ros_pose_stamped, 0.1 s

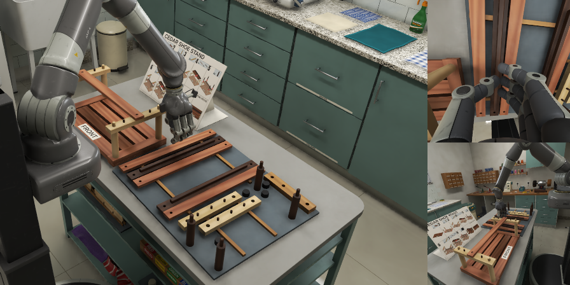R 573 89 128, 5 -12 -99, -4 -99 12, 0, tips 0 -9 175, 30 6 177, 0 11 178, -30 8 177. Base. Camera -329 -988 1131, 57 57 -59, 74 -67 8
pose: {position: {x: 0.5733, y: 0.0892, z: 0.1276}, orientation: {x: 0.998, y: -0.019, z: 0.024, w: 0.062}}
gripper: {position: 0.0000}
thumb: {thumb_x: 0.0000, thumb_y: -0.0093, thumb_z: 0.1746}
index: {index_x: 0.0303, index_y: 0.0063, index_z: 0.1773}
middle: {middle_x: 0.0000, middle_y: 0.0114, middle_z: 0.1779}
ring: {ring_x: -0.0303, ring_y: 0.0084, ring_z: 0.1773}
base: {forward: 0.0000, left: 0.0000, turn_left: 0.000}

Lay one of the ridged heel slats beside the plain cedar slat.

pose: {position: {x: 0.5739, y: 0.0881, z: 0.1264}, orientation: {x: 0.999, y: -0.023, z: 0.011, w: 0.048}}
gripper: {position: 0.0082}
thumb: {thumb_x: 0.0000, thumb_y: -0.0178, thumb_z: 0.1755}
index: {index_x: 0.0303, index_y: 0.0152, index_z: 0.1782}
middle: {middle_x: 0.0000, middle_y: 0.0169, middle_z: 0.1779}
ring: {ring_x: -0.0303, ring_y: 0.0164, ring_z: 0.1783}
